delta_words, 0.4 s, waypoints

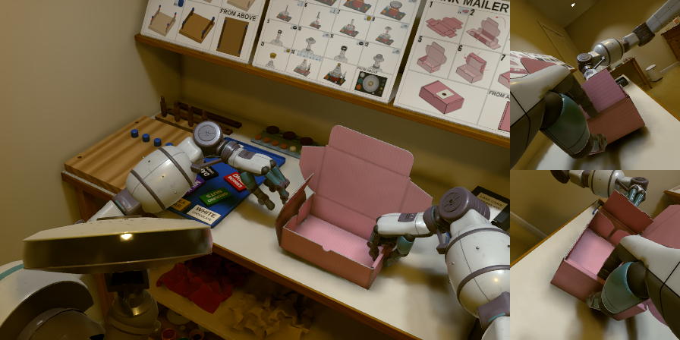R 317 987 1034, -12 99 9, -84 -16 52, 0, tips 21 49 153, 24 75 154, 9 57 76. L 58 932 1192, 52 79 -33, -68 61 41, 19, tips 21 -31 153, 22 -85 155, 9 -54 92. Base. Camera 1852, 0 57 82, 100 0 0

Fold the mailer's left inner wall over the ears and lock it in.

R left 1 down 15 away 1 tipnear 1 open 1t501510497i500497499m500499503 L right 27 up 16 near 14 tipaway 0 close 1t500500500i500499499m500500499 B500500500
